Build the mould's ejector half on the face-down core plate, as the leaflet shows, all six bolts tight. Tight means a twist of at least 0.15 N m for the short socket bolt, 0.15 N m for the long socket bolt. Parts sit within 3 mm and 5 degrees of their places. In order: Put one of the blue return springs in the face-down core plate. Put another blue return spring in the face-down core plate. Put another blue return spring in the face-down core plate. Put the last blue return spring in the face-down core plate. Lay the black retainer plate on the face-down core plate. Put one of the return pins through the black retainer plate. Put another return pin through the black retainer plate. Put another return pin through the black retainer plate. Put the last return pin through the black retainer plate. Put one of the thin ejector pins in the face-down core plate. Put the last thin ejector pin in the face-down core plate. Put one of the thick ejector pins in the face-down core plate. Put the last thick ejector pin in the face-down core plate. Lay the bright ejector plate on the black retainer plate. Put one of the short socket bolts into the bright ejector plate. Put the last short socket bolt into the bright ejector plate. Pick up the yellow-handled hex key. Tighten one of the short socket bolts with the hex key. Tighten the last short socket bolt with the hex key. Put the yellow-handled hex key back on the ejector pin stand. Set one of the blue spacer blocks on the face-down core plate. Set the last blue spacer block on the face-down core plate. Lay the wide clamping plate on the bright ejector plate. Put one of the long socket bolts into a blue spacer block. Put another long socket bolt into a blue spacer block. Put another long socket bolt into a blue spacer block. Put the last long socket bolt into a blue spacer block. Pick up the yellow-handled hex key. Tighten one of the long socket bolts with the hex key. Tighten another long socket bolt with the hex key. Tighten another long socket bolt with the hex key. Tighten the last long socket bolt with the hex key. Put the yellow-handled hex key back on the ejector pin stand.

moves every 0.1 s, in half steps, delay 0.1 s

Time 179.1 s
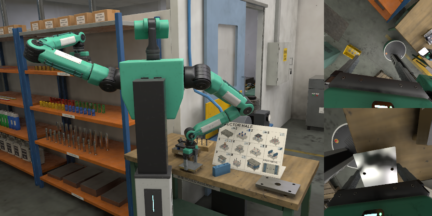C513 R540695663500600500561500579106e623598665 L369541697499600499599500489110e338504611

hold
hold
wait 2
R502486500
R502468498
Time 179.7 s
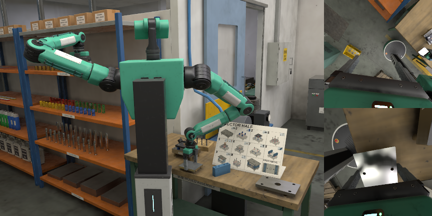C513 R540695662500600500561500579106e623598665 L369541697499600499599500489110e338504611

R500438498
R498410500500498500500e519464508
R499404508500490500500e516456518
R498416518500482502500e509454523
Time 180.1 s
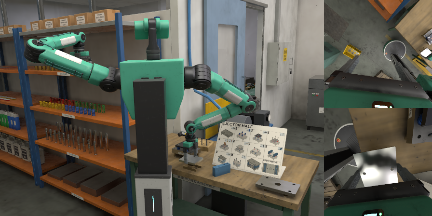C513 R540679663501600500558499581106e626591667 L369541697499600499599500489110e338504611

R498446532500474500500e501460530
R499472542500466500500e492466535
R499486544500462500500e488468538
R499488544502462500500e490470533
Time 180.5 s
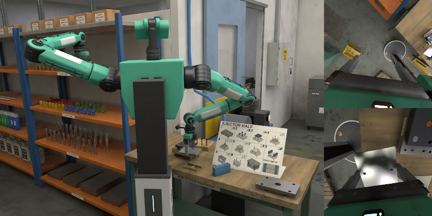C513 R540672671501600500541500591106e626585672 L369541697499600499599500489110e338504611

R497486545502462502500e490468531
R497486545500462502500e490466531
R499486544500462500500e486468532
R499486544502464500500e485470530
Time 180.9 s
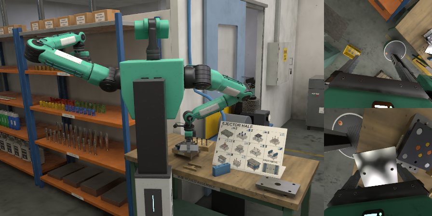C513 R539671681500600500512500599106e624579679 L369541697499600499599500489110e338504611

R499484546502464500500e485470528
R497484547500462500500e485466530
R499486544500462500500e483468528
R499486544500462500500e485470526
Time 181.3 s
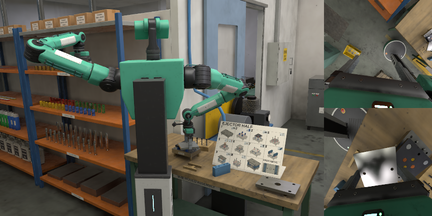C513 R539670692500600500483500599106e621573685 L369541697499600499599500489110e338504611

R499486546502462500500e487470524
R499486544502464502500e482472522
R499486544500462500500e483470524
R499484544500462500500e482472522
